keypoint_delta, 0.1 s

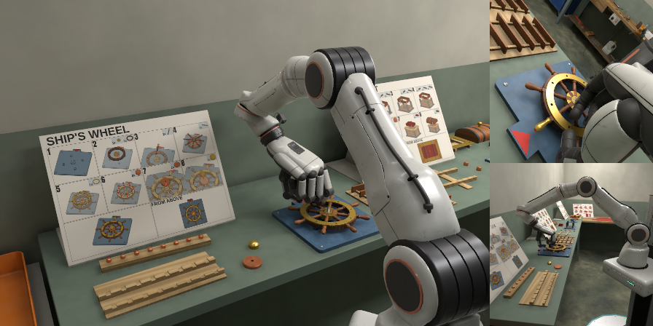R 156 569 1070, 6 100 -3, 82 -7 -57, 7, tips 25 46 154, 25 87 156, 9 61 104, -14 57 92, -30 56 84. Base. Camera 603, 0 38 92, 100 1 0

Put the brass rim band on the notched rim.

R500503500496500502504499497t500498501i500503501m500500502r500500501l500500501 B500500500
